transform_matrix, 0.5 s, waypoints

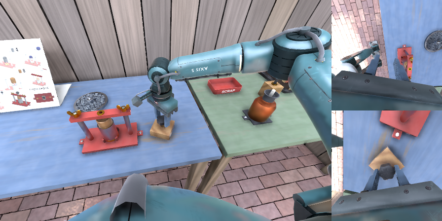R 467 -69 915, 0 -1 -100, 85 53 -1, 43. L 340 307 1156, -1 -1 -100, 94 -34 -1, 40. Base. Camera 109 -15 1327, 70 -13 -71, -18 -98 0
right matrix: -0.527 0.850 0.000 0.467 0.850 0.527 -0.015 -0.069 -0.012 -0.008 -1.000 0.915; gripper: 0.043
left matrix: 0.340 0.940 -0.014 0.340 0.940 -0.340 -0.006 0.307 -0.010 -0.011 -1.000 1.156; gripper: 0.040
base: 0.000 0.000 0.000

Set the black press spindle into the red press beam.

right matrix: -0.611 0.792 0.002 0.478 0.792 0.611 -0.013 -0.056 -0.011 -0.007 -1.000 0.991; gripper: 0.033
